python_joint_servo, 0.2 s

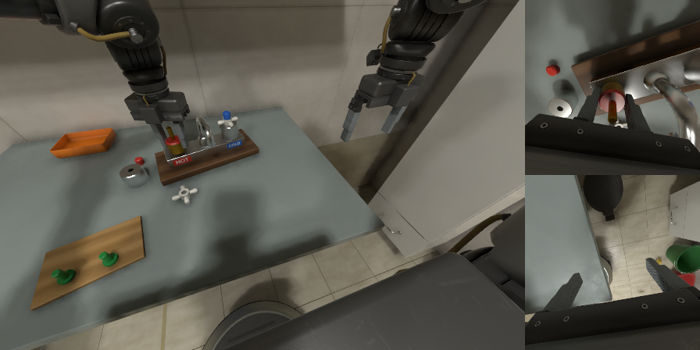R joints -14 141 31 118 -68 46 148, 399 -376 118, 0 0 -100, 0 -100 0, 110. L joints 131 2 -120 77 -73 45 142, 559 75 77, 1 0 -100, -33 -94 0, 41. Torso joints 465. Base. Head -18 45. Camera 127 -25 343, 67 -22 -71, -31 -95 0
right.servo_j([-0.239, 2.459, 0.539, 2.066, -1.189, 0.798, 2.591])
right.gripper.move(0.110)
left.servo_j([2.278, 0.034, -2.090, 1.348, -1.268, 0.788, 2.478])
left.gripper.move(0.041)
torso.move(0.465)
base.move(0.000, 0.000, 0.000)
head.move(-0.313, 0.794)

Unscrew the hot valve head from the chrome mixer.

right.servo_j([-0.240, 2.459, 0.539, 2.066, -1.188, 0.797, 2.591])
left.servo_j([2.290, 0.032, -2.116, 1.359, -1.229, 0.805, 2.433])
left.gripper.move(0.052)
